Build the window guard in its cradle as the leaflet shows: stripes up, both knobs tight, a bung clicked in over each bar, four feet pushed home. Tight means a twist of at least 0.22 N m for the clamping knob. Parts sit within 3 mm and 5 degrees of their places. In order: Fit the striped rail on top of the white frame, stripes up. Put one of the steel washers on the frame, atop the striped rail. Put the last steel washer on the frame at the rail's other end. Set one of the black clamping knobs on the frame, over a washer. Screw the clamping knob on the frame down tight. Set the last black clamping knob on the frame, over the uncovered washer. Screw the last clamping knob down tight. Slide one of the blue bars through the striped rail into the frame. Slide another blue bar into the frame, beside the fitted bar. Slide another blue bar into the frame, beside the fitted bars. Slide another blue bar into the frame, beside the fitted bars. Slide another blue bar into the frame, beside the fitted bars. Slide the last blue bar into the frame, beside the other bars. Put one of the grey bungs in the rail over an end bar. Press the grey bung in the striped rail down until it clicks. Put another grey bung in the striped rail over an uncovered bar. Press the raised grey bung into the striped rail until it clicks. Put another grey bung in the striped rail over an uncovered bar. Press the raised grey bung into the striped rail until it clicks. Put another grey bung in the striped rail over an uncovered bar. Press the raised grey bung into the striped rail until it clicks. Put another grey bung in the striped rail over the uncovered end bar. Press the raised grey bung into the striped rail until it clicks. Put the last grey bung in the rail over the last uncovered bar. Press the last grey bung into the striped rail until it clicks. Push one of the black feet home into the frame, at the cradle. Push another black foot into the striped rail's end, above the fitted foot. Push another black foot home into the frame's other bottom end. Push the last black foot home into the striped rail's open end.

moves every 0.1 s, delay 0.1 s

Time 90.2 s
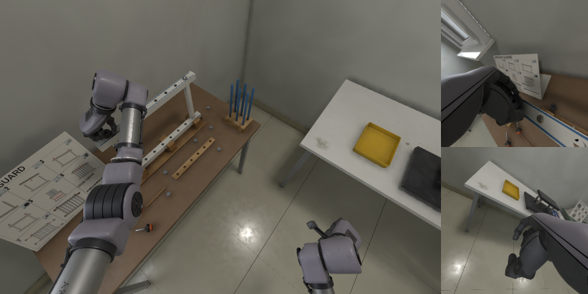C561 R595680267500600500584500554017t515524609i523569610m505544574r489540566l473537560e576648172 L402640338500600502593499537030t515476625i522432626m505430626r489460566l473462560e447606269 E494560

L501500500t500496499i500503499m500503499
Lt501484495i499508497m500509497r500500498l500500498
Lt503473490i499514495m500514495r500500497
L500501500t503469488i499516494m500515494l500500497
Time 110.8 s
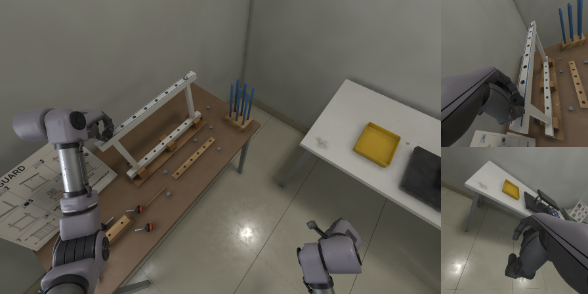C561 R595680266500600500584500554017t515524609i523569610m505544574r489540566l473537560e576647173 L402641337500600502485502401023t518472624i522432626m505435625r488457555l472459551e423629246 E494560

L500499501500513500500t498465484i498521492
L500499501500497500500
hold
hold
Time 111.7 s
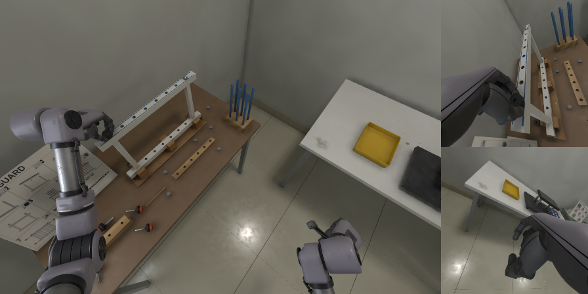C561 R595680266500600500584500554017t515524609i523569610m505544574r489540566l473537560e576647173 L402641337500600501485501401024t517472624i522432625m505435625r488457555l472459551e423629246 E494560

Lt500501500i500499500m500499500
hold
Lt499500500i500499500m500499500
L500500500i500499500m500499500
Lt500503500i500496500m500496500
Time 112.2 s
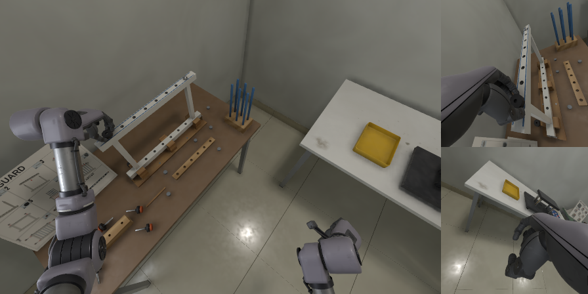C561 R595680267500600500584500554017t515524609i523569610m505544574r489540566l473537560e576648172 L402641337500600501484501401029t517475624i523430625m505433625r488457555l472459551e422629246 E494560

Lt499507500i501493500m500492500r500502504l500502503
Li500495500m500491500r500501505l500501504
Lt499504500i500498500m500493500r500501505l500501504
Lt499501500i500501500m500499500r500501506l500501505
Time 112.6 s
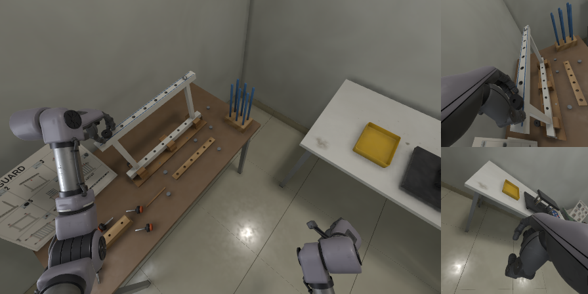C561 R595680267500600500584500554017t515524609i523569610m505544574r489540566l473537560e576648172 L402641337500600501484501401043t516482624i523425626m505423625r488458561l473461555e422629246 E494560

Lt499499500r500501505
L500496500m500502500r500501504l500501504
L500486500
L496477498t500502500i500498500m500499500r500500501
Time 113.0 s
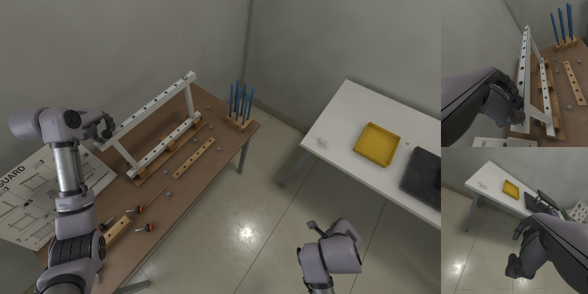C561 R595680266500600500584500554017t515524609i523569610m505544574r489540566l473537560e576648172 L402638337500600502484501401041t515481624i523425625m505425625r489460565l473462559e422628247 E494560

L486476494r500500501
L474484489
L463498486
L460514485
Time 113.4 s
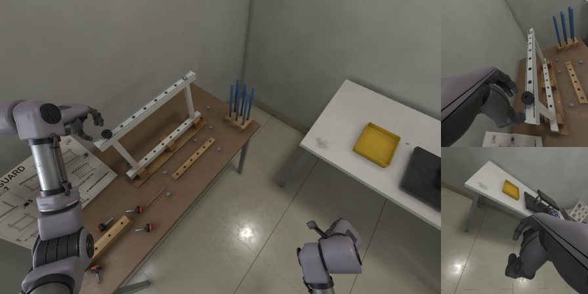C561 R595680267500600500584500554017t515524609i523569610m505544574r489540566l473537560e576648172 L391634332499600501484501401044t515483624i523424626m505424625r489460566l473462559e414625244 E494560

L462527485
L469537485
L475542483
L479543481
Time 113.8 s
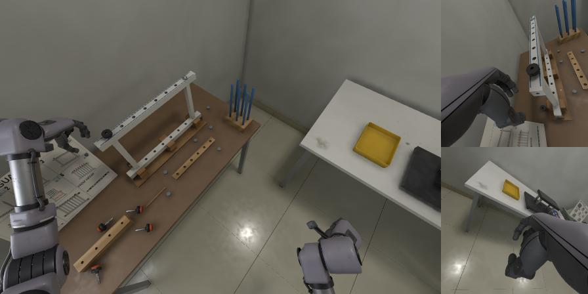C561 R595680267500600500584500554017t515524609i523569610m505544574r489540566l473537560e577647172 L379648326500600501484501401044t515483624i523423626m505424625r489460566l473462559e404626234 E494560

L481541480
L483535481501499500500
L485525486
L490516491
